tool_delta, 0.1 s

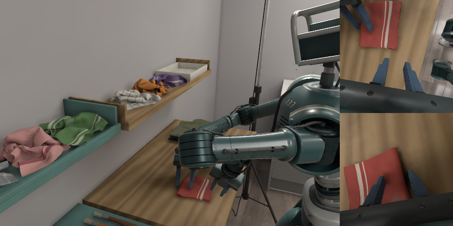R 67 692 1035, -15 83 -54, -93 7 36, 50. L 184 622 897, -23 90 37, 85 37 -37, 31. Base. Camera 1509, 0 33 94, 100 -1 0

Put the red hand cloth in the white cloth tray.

R499500501500500500485 L500500500 B500500500
